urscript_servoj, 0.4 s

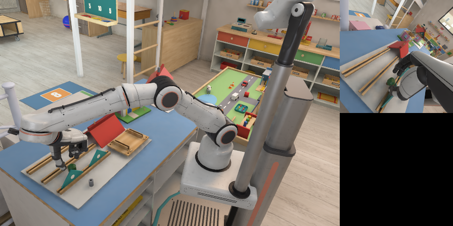R joints -36 46 58 -72 124 86, 634 271 94, -1 -1 -100, -4 -100 1, 50, tips 21 31 176, 33 102 178, 9 102 178, -14 57 94, -31 56 84. Torso joints 393. Base. Camera 146 918 819, 13 -83 -53, -97 -21 9
servoj([-0.6267, 0.8094, 1.0118, -1.2556, 2.1657, 1.5027])
rq_move(162)
set_thumb([0.021, 0.031, 0.176])
set_index([0.033, 0.102, 0.178])
set_middle([0.009, 0.102, 0.178])
set_ring([-0.014, 0.057, 0.094])
set_little([-0.031, 0.056, 0.084])
set_torso([0.393])
set_base([0.000, 0.000, 0.0000])

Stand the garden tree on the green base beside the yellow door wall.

servoj([-0.6279, 0.8268, 1.0641, -1.1953, 2.0721, 1.5916])
set_thumb([0.022, 0.031, 0.176])
set_index([0.034, 0.102, 0.178])
set_little([-0.030, 0.056, 0.085])
